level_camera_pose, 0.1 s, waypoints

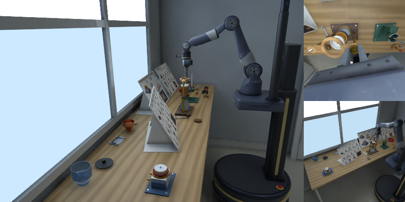R 252 360 1720, 0 100 0, 4 0 100, 25. Base. Camera 1420, -1 31 95, 100 4 0
R563590680500600500504500600025 B500500500

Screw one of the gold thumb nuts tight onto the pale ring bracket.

R563590680500600500502500600038 B500499500
